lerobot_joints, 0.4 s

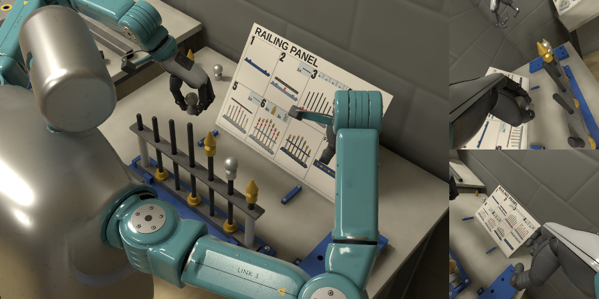R joints 105 78 -55 112 102 -88 24, 453 -333 352, -6 16 -98, 96 30 -1, 27, tips 16 18 106, 16 76 108, 6 44 74. L joints 118 34 -87 121 90 -61 30, 427 11 258, 0 1 -100, -48 88 0, 16, tips 15 -31 124, 23 -61 125, 7 -62 125. Torso joints 217. Base. Camera -216 -690 1117, 50 47 -73, 68 -73 0
{"right_j1.pos": 105.4, "right_j2.pos": 77.7, "right_j3.pos": -54.7, "right_j4.pos": 111.6, "right_j5.pos": 101.5, "right_j6.pos": -88.0, "right_j7.pos": 24.1, "right_grip.pos": 28, "right_thumb_x.pos": 16.3, "right_thumb_y.pos": 17.6, "right_thumb_z.pos": 106.3, "right_index_x.pos": 16.1, "right_index_y.pos": 76.1, "right_index_z.pos": 108.0, "right_middle_x.pos": 6.3, "right_middle_y.pos": 43.7, "right_middle_z.pos": 74.0, "left_j1.pos": 118.0, "left_j2.pos": 34.0, "left_j3.pos": -87.1, "left_j4.pos": 120.7, "left_j5.pos": 89.6, "left_j6.pos": -60.7, "left_j7.pos": 30.2, "left_grip.pos": 16, "left_thumb_x.pos": 15.4, "left_thumb_y.pos": -30.6, "left_thumb_z.pos": 123.9, "left_index_x.pos": 23.4, "left_index_y.pos": -60.7, "left_index_z.pos": 125.2, "left_middle_x.pos": 6.8, "left_middle_y.pos": -62.2, "left_middle_z.pos": 125.2, "t1.pos": 217.0, "forward.pos": 0.0, "left.pos": 0.0, "turn_left.pos": 0.0}

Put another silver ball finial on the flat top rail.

{"right_j1.pos": 105.2, "right_j2.pos": 77.8, "right_j3.pos": -54.8, "right_j4.pos": 111.7, "right_j5.pos": 101.5, "right_j6.pos": -87.9, "right_j7.pos": 24.1, "right_grip.pos": 29, "right_thumb_x.pos": 16.2, "right_thumb_y.pos": 17.5, "right_thumb_z.pos": 106.3, "right_index_x.pos": 16.0, "right_index_y.pos": 76.0, "right_index_z.pos": 108.0, "right_middle_x.pos": 6.3, "right_middle_y.pos": 43.7, "right_middle_z.pos": 74.2, "left_j1.pos": 124.2, "left_j2.pos": 24.7, "left_j3.pos": -80.4, "left_j4.pos": 117.4, "left_j5.pos": 99.7, "left_j6.pos": -63.8, "left_j7.pos": 29.3, "left_grip.pos": 1, "left_thumb_x.pos": 16.3, "left_thumb_y.pos": -40.8, "left_thumb_z.pos": 121.0, "left_index_x.pos": 22.5, "left_index_y.pos": -55.6, "left_index_z.pos": 123.5, "left_middle_x.pos": 6.0, "left_middle_y.pos": -57.0, "left_middle_z.pos": 123.2, "t1.pos": 217.6, "forward.pos": -0.2, "left.pos": 0.0, "turn_left.pos": 0.0}
